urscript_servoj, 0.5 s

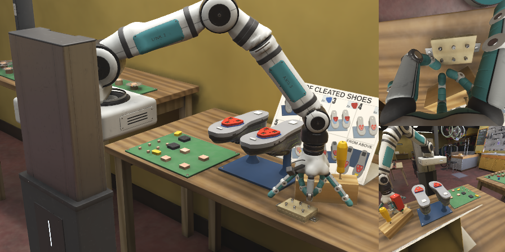R joints 49 61 82 0 37 -79, 454 -454 48, 0 0 -100, 87 49 0, 17, tips 0 -17 133, 113 -36 129, 10 14 133, -9 13 132, -113 -36 129. Torso joints 763. Base. Camera -800 -1197 809, 66 66 -35, 70 -71 -2
servoj([0.8561, 1.0600, 1.4385, 0.0019, 0.6437, -1.3729])
rq_move(227)
set_thumb([0.000, -0.017, 0.133])
set_index([0.113, -0.036, 0.129])
set_middle([0.010, 0.014, 0.133])
set_ring([-0.009, 0.013, 0.132])
set_little([-0.113, -0.036, 0.129])
set_torso([0.763])
set_base([0.000, 0.000, 0.0000])

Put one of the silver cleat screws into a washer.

servoj([0.8545, 1.1278, 1.4039, -0.0021, 0.6082, -1.3681])
set_little([-0.112, -0.036, 0.129])
